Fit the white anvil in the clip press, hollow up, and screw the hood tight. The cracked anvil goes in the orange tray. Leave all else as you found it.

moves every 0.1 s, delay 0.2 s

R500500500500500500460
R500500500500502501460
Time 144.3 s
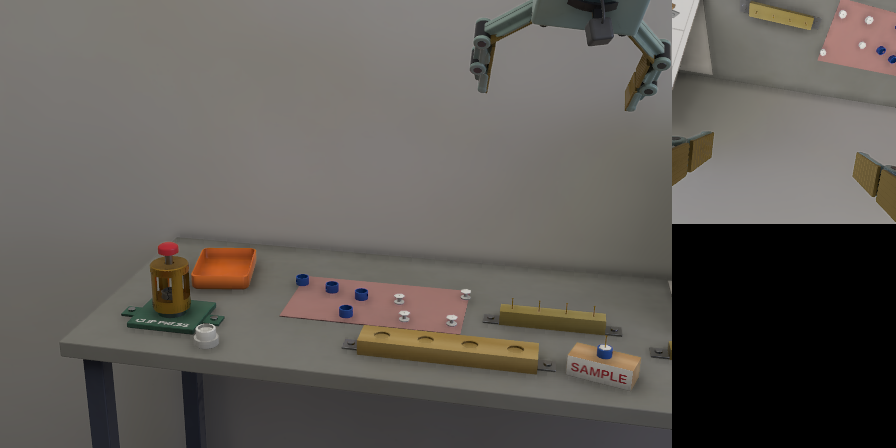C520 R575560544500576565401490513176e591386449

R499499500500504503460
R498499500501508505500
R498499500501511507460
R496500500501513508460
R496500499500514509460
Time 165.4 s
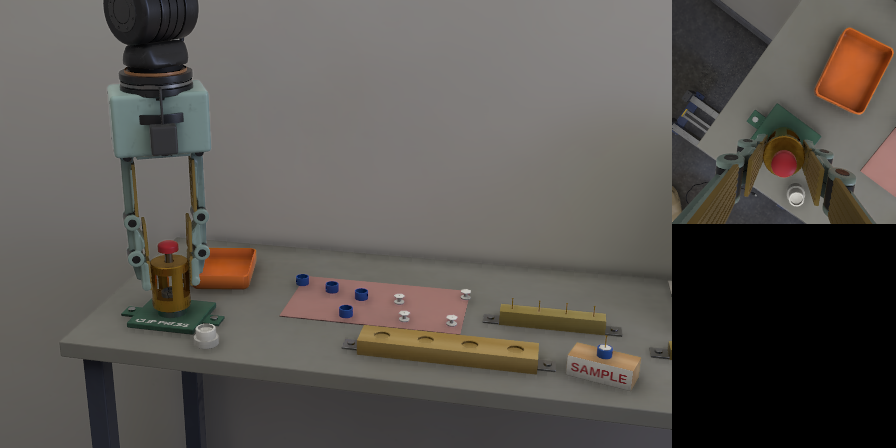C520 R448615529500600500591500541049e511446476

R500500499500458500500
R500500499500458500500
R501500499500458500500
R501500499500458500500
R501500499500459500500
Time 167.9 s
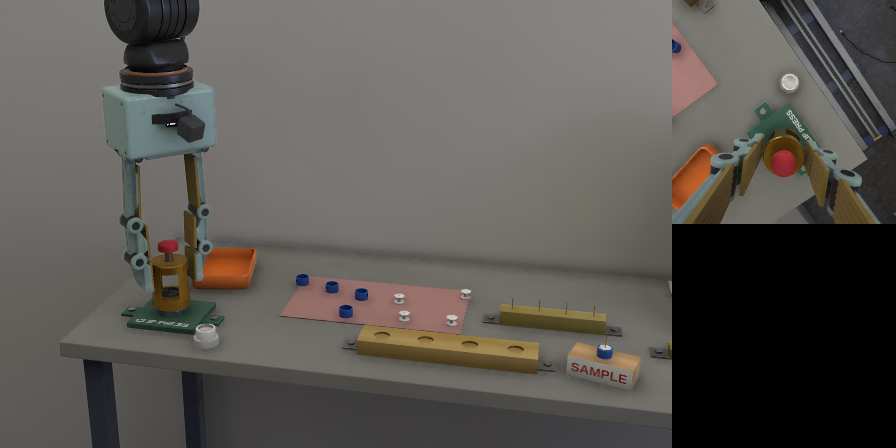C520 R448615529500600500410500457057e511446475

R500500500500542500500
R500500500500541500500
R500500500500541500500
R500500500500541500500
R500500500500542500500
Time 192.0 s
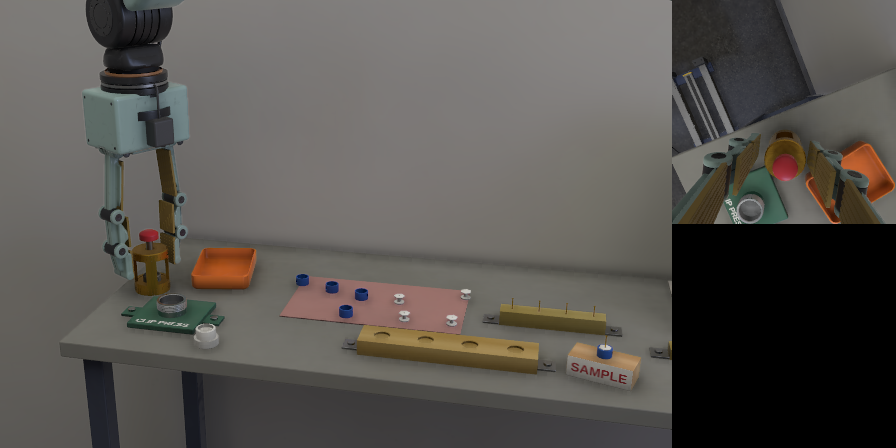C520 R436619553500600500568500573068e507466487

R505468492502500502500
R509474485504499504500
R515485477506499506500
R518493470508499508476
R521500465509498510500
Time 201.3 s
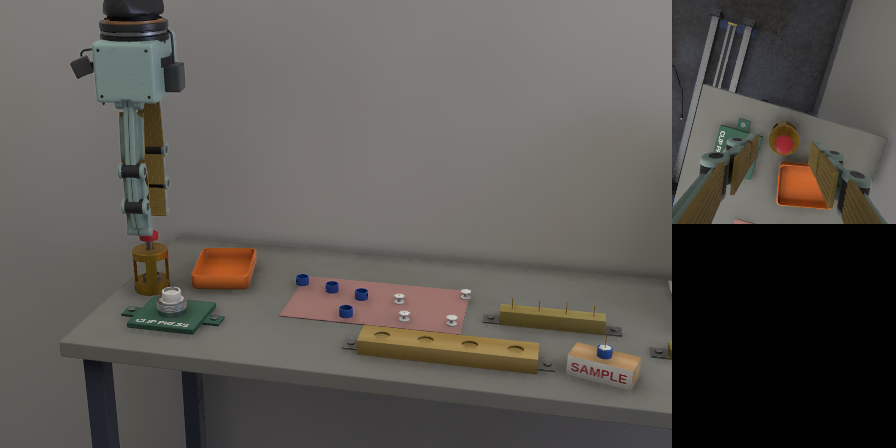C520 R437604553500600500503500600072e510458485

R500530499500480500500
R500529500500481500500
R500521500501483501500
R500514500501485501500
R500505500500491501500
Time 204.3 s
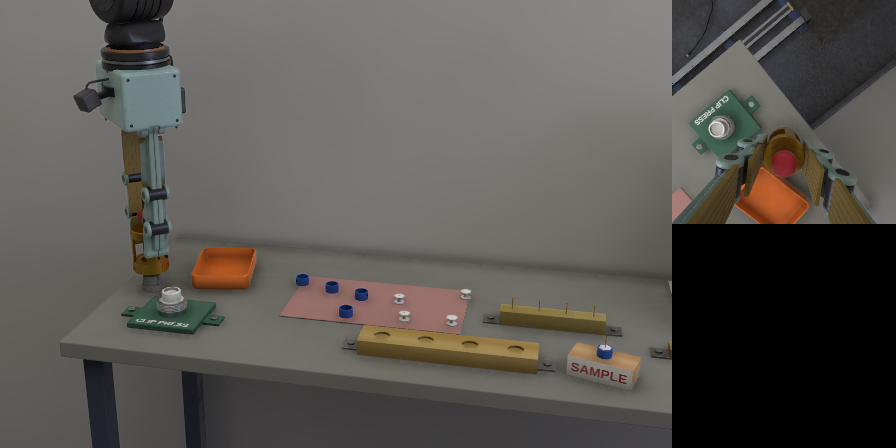C520 R437612553500600500449500586049e509462486

R501494499501494501500
R502489497501487501500
R505483490500483500500
R509484481499481499500
R514489469500480499500
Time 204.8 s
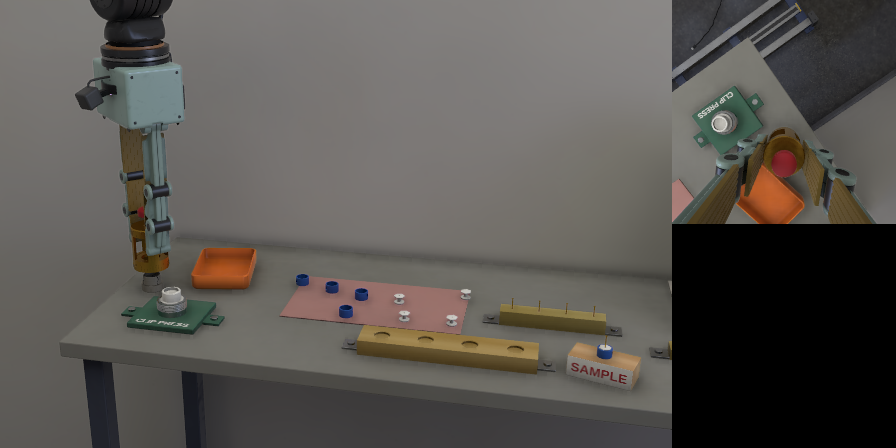C520 R437609552499600501439499579049e510458484

R518494461500481500500
R518498460499481499500
R517501466498480498500
R512506475498480498500
R508510484498481499500
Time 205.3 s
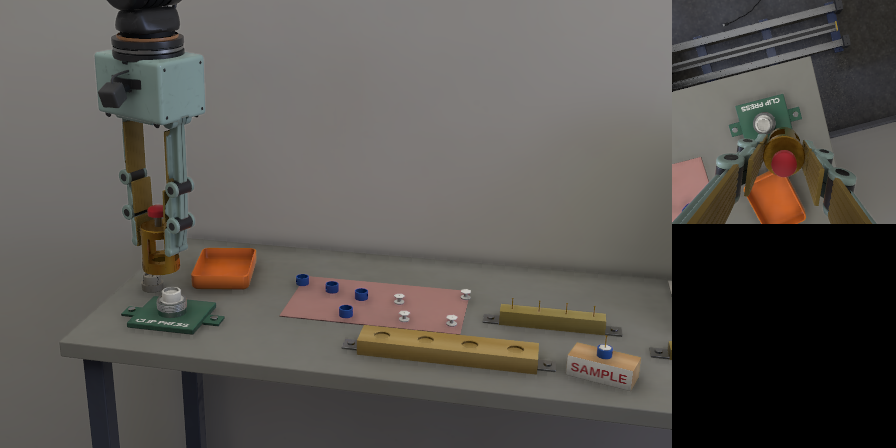C520 R445606535499600502414498552049e514443475

R504512492499483499500
R501511497499485499500
R500506499499491500500
hold
hold
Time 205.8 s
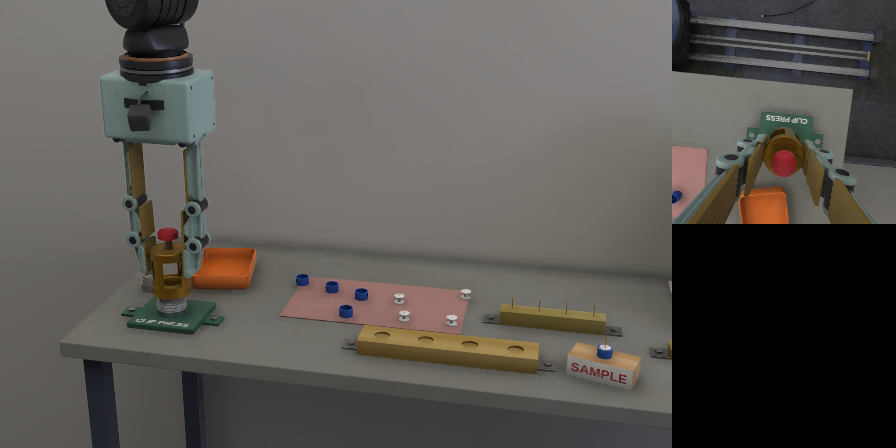C520 R448611529500600500402500522049e512444474

hold
R499500501500492499500
R499502502500484500500
R499504502501481500500
R500505501501483500500
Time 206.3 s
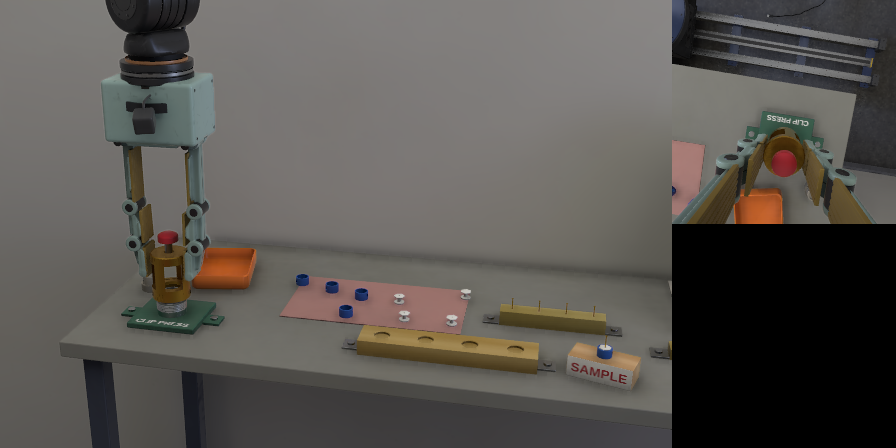C520 R448612529500600499401500513049e512445475

R500505500500489500500
R500505500500494500500
R500503500500484500500
R500501500500470500500
R500501500499458500500
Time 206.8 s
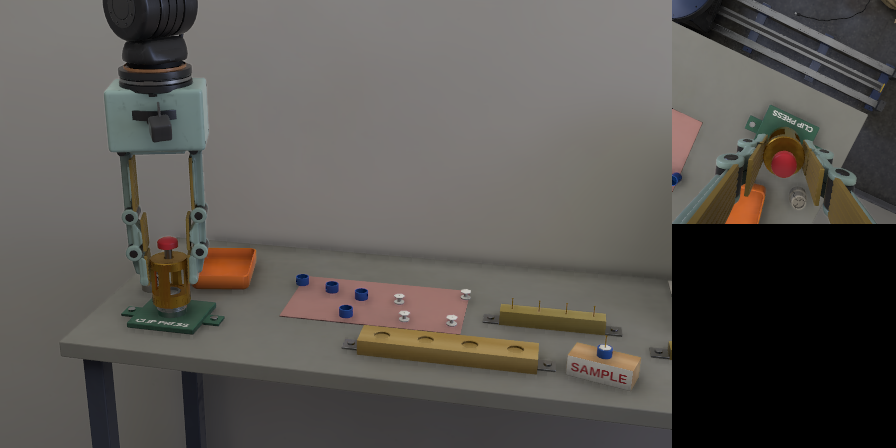C520 R448614529500600500400500491049e511446475

R500501500500462502500
R500500500500491501500
R500500500500521499500
R500500499500538499504
R500500499500542499500
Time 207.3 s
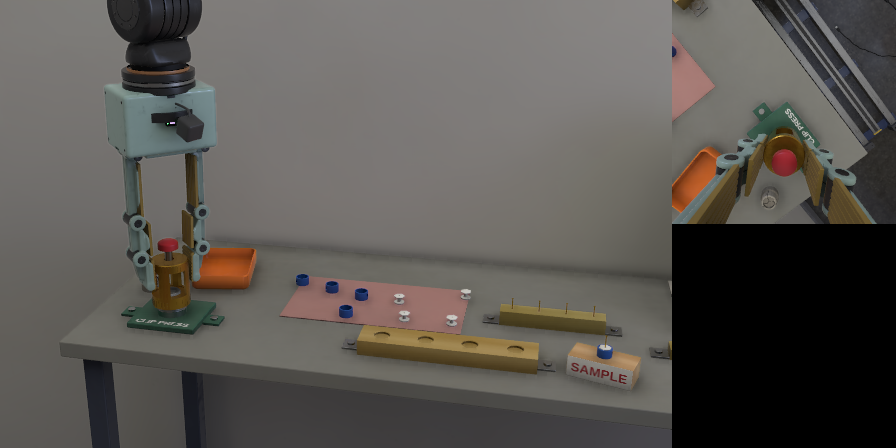C520 R448615529499600500411499455048e512446476

R500500499500541499500
R500500499500541499500
R500500499500542499500
R500500499500542499500
R500500499499542499500
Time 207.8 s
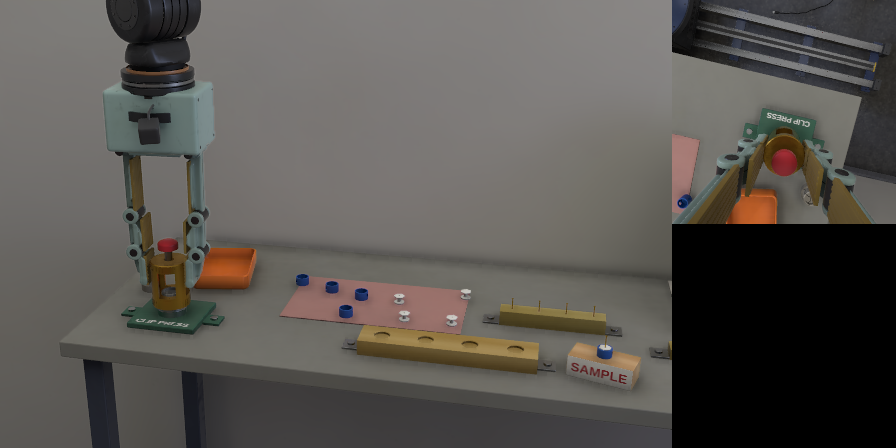C520 R448615529499600500404499529048e512446475

R499500499499542499500
R499500499499542500500
R499500500499541500500
R499500500499541500500
R499500500499542500500
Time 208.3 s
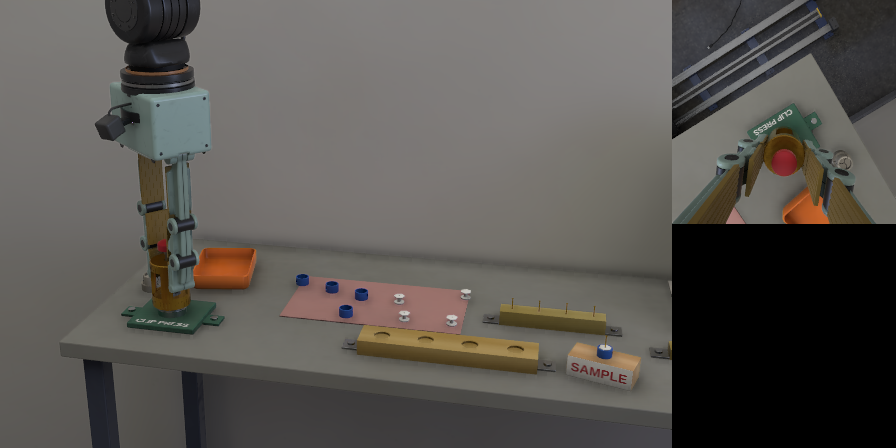C520 R448615529500600501452499588048e511446475

R499500500499542500500
R499500500499542500500
R499500500499541500500
R499500500499541500500
R499500500499541501500
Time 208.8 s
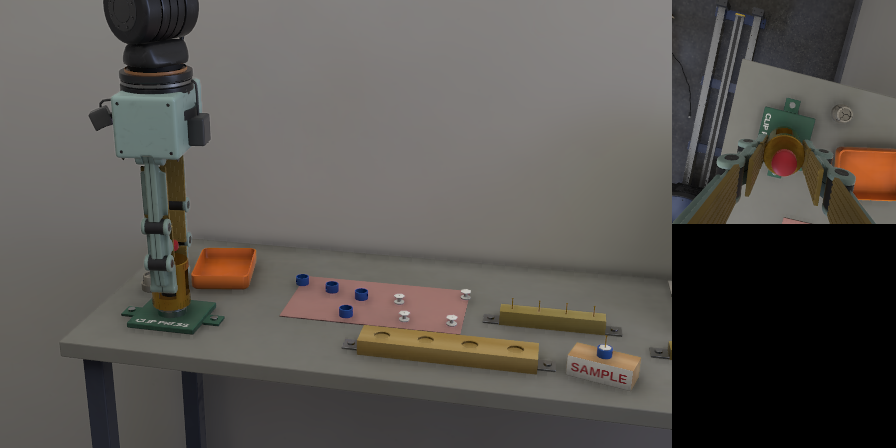C520 R448615529500600501527499596048e511446475

R499500500499541501500
R499500501499541501500
R499500501500542501500
R499500501500542501500
R499500501500541501500
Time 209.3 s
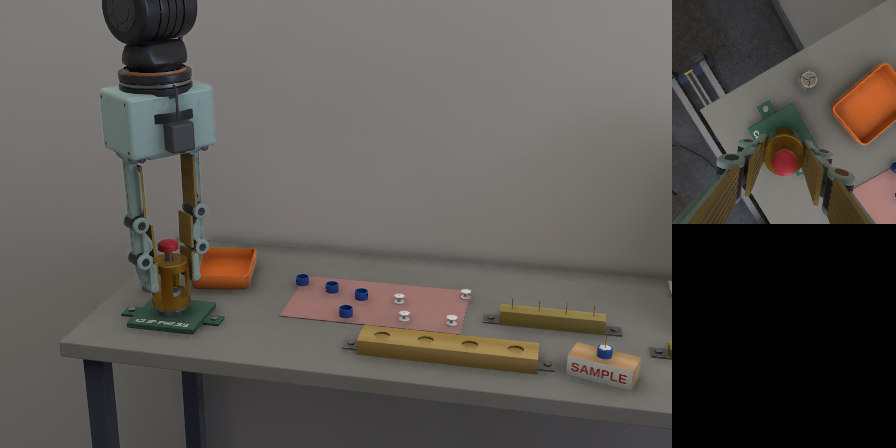C520 R448615529501600500586499550048e511446475

R500500501500541501500
R500499501500542501500
R500499501500542501500
R500499501500541501500
R500499501500541501500
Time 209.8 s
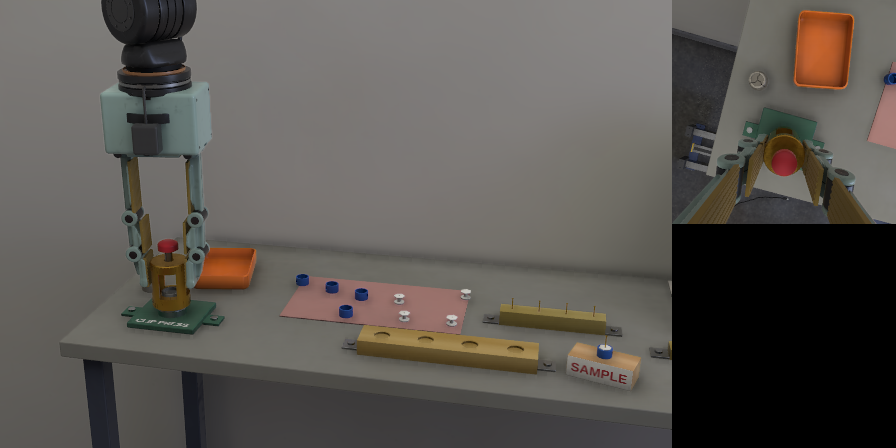C520 R448615529501600500597499475048e511446475

R500499501500541501500
R500499501501541501500
R500499501501541501500
R500499501501541500500
R501499500501541500500
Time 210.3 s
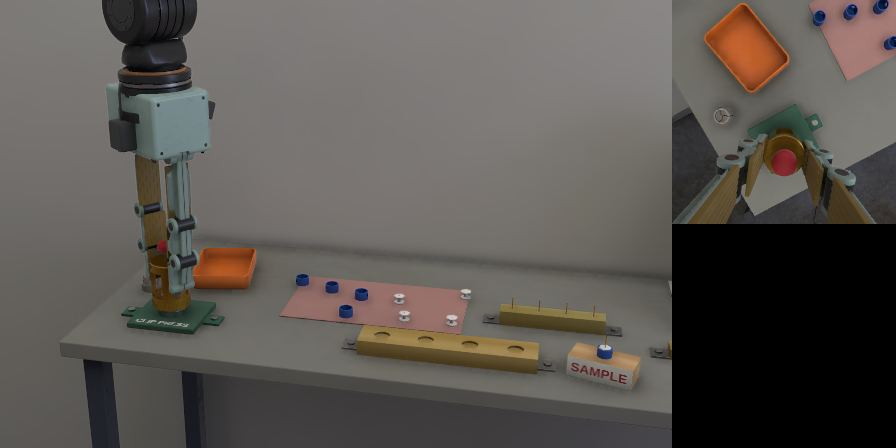C520 R448615529500600499552499415048e511447476

R501499500501542500500
R501499500501542500500
R501499500501541500500
R501499500501536500500
R501499500501521500500
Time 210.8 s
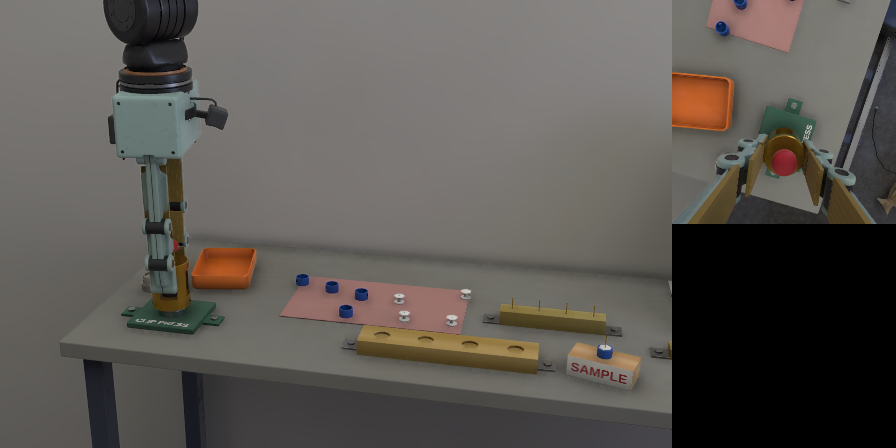C520 R448615529500600499478499402048e511446476

hold
hold
R501499500501500500510
R501500500501497500500
R500500500501482500500
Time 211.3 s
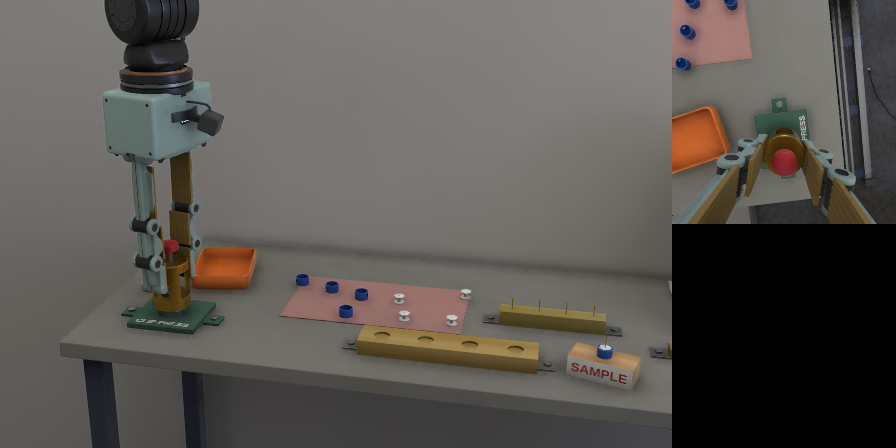C520 R448615529500600499453499412048e511446476

R500500499500467500500
R500500499500460500500
R500500500500458500500
R500500500500458500500
R500500500500459500500
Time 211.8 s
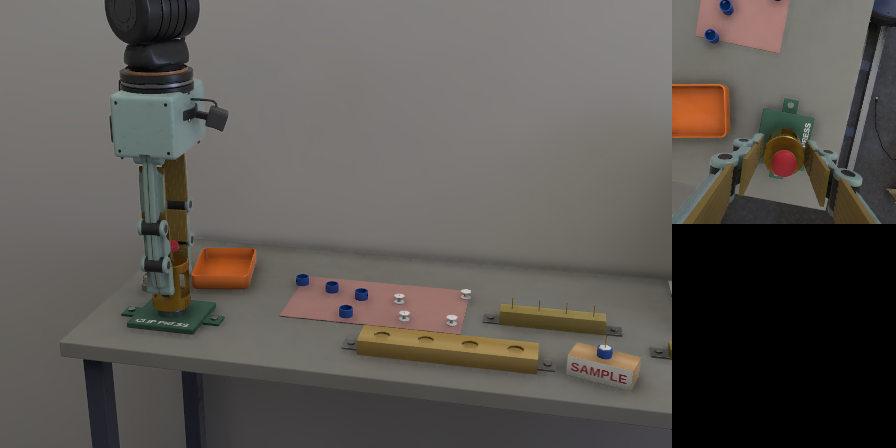C520 R448615529500600500499500400058e511446476

R500500500500459500500
R500500500500458500500
R500501500500458500500
R500500500500459500500
R500500500500459500500
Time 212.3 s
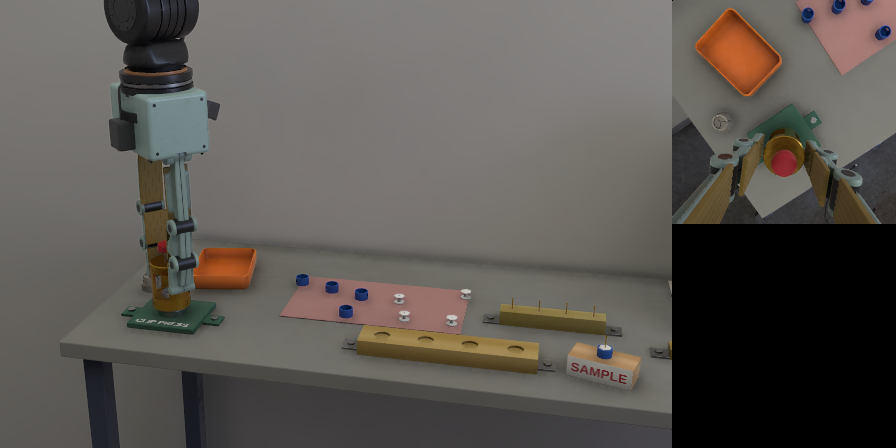C520 R448615529500600500570500428058e511446476

R500500500500459500500
R500500500500459500500
R500500500500459500500
R500500500500459500500
R500500500500458500500
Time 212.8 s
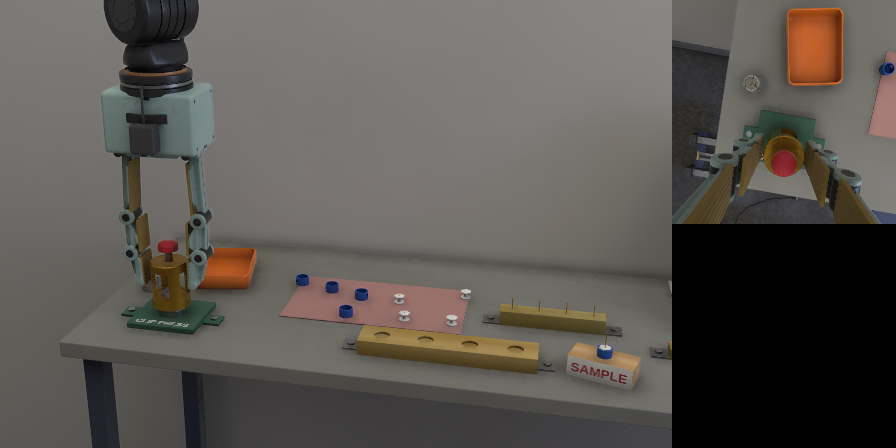C520 R448615529500600500600500497058e511446476

R500500500500459500500
R500500500500459500500
R500500500500458500500
R500500500500458500500
R500500500500459500500
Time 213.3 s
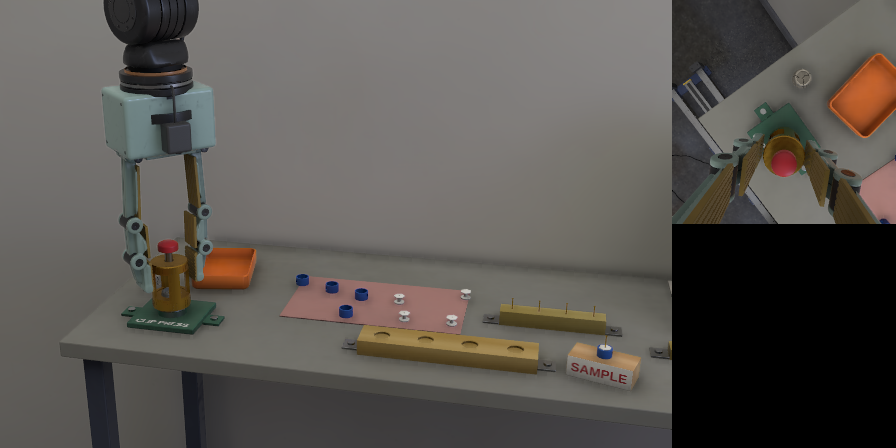C520 R448615529500600500574500568058e511446476

R500500500500459500500
R500500500500459500500
R500500500500459500500
R500500500500459500500
R500500500500459500500
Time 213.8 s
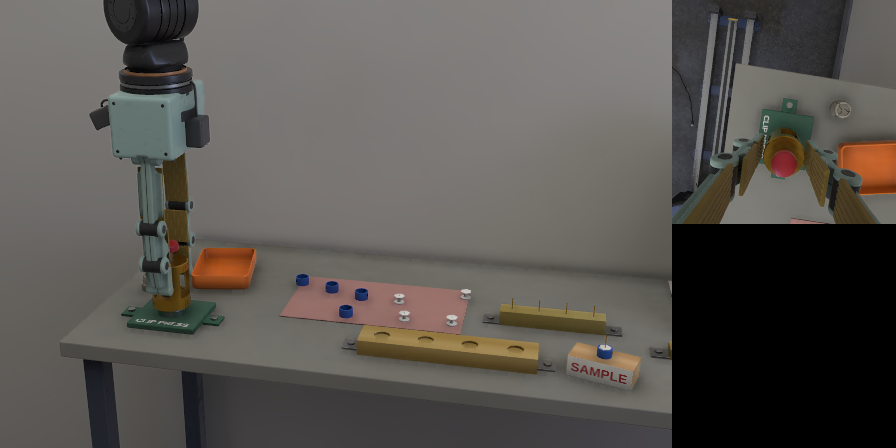C520 R448615529500600500506500600058e511446476

R500500500500459500500
R500500500500459500500
R500500500500458500500
R500500500500458500500
R500500500500459500500
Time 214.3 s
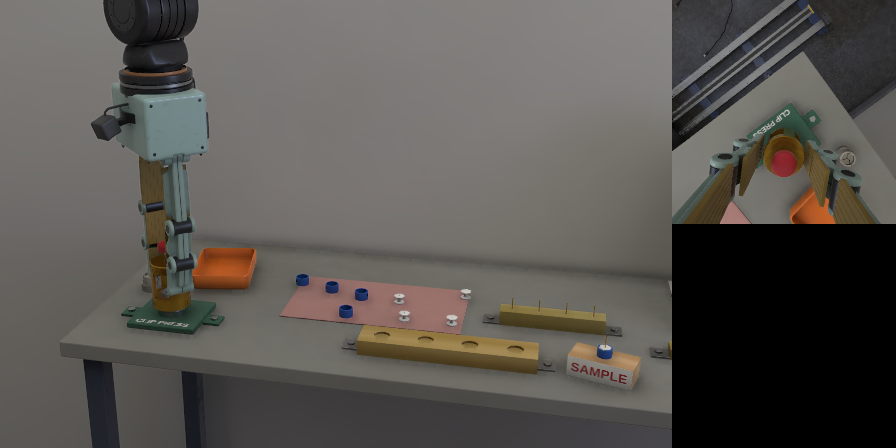C520 R448615529500600500435500576058e511446475

R500500500500459500500
R500500500500459500500
R500500500500459500500
R500500500500459500500
R500500500500459500500
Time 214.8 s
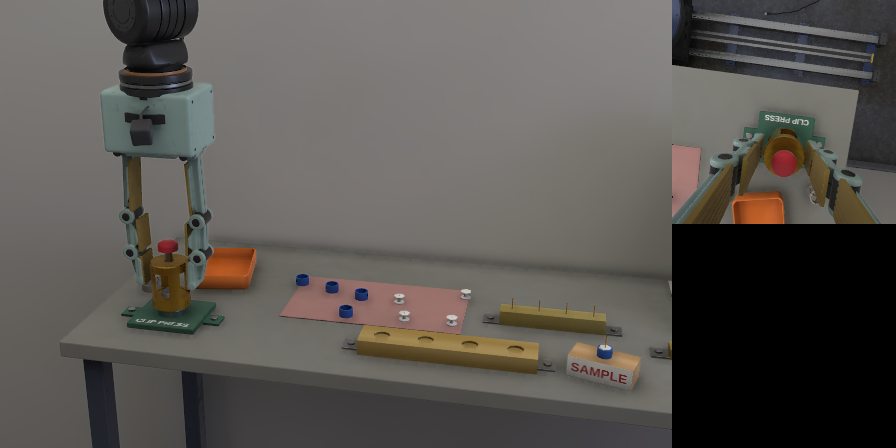C520 R448615529500600500400500508058e511446475

R500500500500459500500
R500500500500464500486
R500500500500479500500
hold
hold
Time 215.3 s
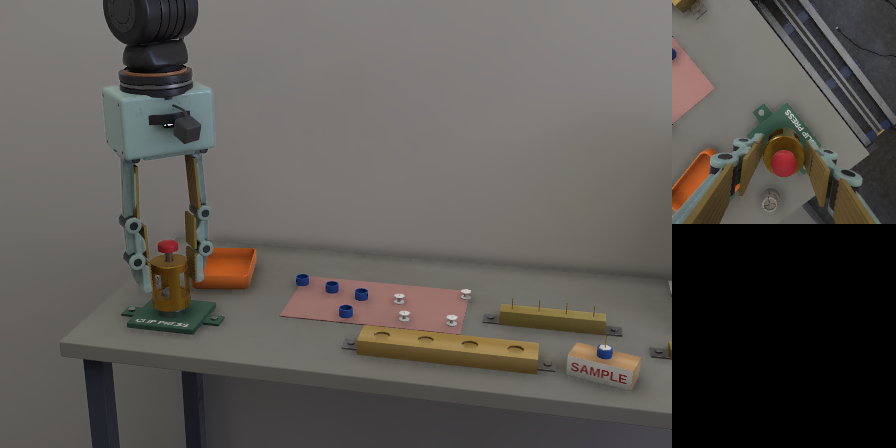C520 R448615529500600500419500441053e511446475

hold
R500500500500500500493
R500500500500500500504
hold
hold
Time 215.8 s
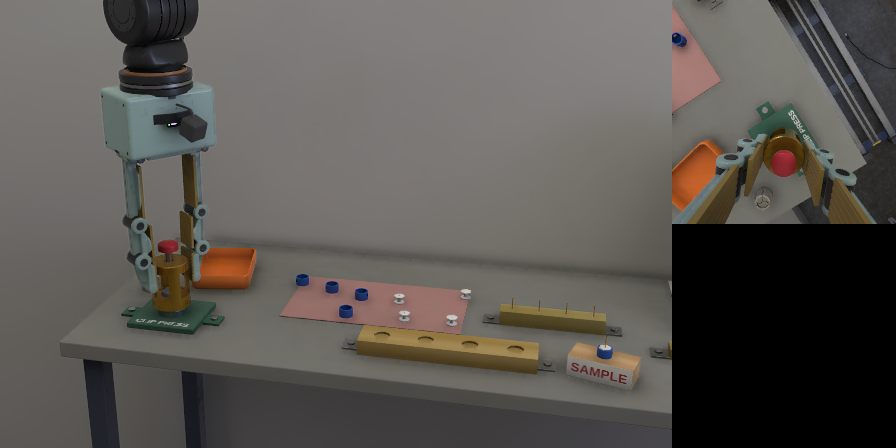C520 R448615529500600500420500440049e511446475

R500500500500517500500
R500500500500535500500
R500500500500542500500
R500500500500541500500
R500500500500541500500
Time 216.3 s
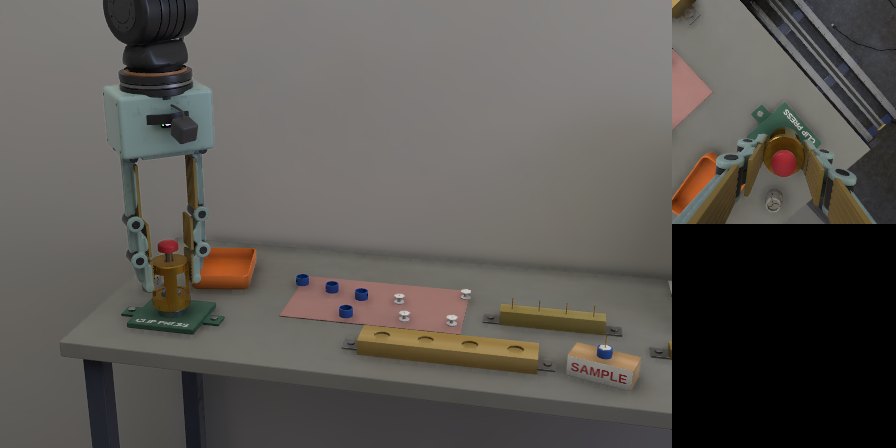C520 R448615529500600500405500469049e511446475

R500500500500541500500
R500500500500541500500
R500500500500541500500
R500500500500541500500
R500500500500541500500
